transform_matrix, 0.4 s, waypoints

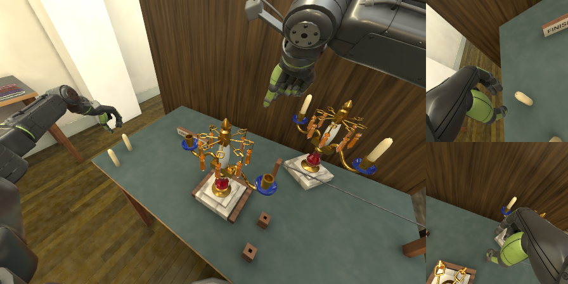R 518 -51 370, 13 22 -97, 87 -50 0, 19, tips 15 23 124, 15 71 126, 6 43 74, -10 40 66, -22 39 59. L 585 572 130, 0 -1 -100, -100 6 0, 30, tips 15 -24 125, 24 -69 126, 6 -69 125, -10 -40 66, -21 -39 60. Base. Head 12 42. Camera 105 20 571, 73 15 -67, 21 -98 0
right matrix: 0.483 0.867 0.126 0.518 0.837 -0.499 0.224 -0.051 0.257 -0.003 -0.966 0.370; gripper: 0.019; thumb: 0.015 0.023 0.124; index: 0.015 0.071 0.126; middle: 0.006 0.043 0.074; ring: -0.010 0.040 0.066; little: -0.022 0.039 0.059
left matrix: -0.063 -0.998 0.000 0.585 -0.998 0.063 -0.015 0.572 0.015 -0.001 -1.000 0.130; gripper: 0.030; thumb: 0.015 -0.024 0.125; index: 0.024 -0.069 0.126; middle: 0.006 -0.069 0.125; ring: -0.010 -0.040 0.066; little: -0.021 -0.039 0.060
base: 0.000 0.000 0.000
head: 0.207 0.731

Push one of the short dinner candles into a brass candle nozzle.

right matrix: 0.482 0.867 0.127 0.518 0.837 -0.499 0.225 -0.052 0.258 -0.002 -0.966 0.370; middle: 0.006 0.044 0.074; ring: -0.010 0.040 0.065
left matrix: -0.048 -0.999 0.007 0.584 -0.999 0.048 -0.005 0.540 0.005 -0.007 -1.000 0.093; thumb: 0.014 -0.024 0.125; index: 0.023 -0.070 0.125; middle: 0.006 -0.070 0.126
